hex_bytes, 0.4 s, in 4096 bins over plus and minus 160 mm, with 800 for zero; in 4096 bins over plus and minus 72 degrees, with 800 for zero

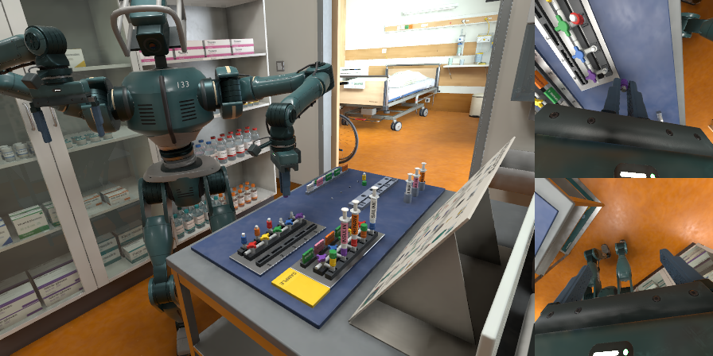R -483 153 754, 0 100 0, -97 0 -23, 110. L 25 360 804, 0 100 1, -23 -1 97, 12. Base. Camera 465, -3 37 93, 100 7 0

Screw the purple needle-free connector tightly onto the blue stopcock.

8008008008008008000009655B2876805805559E7D800800800
